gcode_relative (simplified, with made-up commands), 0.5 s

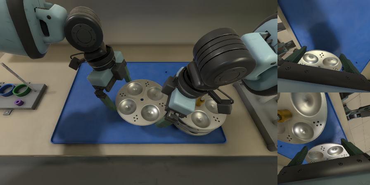R 367 -81 108, 9 25 -96, -94 34 0, 110. L 421 59 107, -9 -24 -97, 94 -34 -1, 110. Base. Head 0 56. Camera 192 0 442, 56 0 -83, 0 -100 0

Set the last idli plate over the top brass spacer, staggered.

T1 G91 G1 X0.0 Y-93.9 Z44.8 A1.9 B-0.7 C4.6 S110.0
T2 G91 G1 X-8.5 Y-89.6 Z45.3 A-1.9 B0.7 C4.6 S110.0
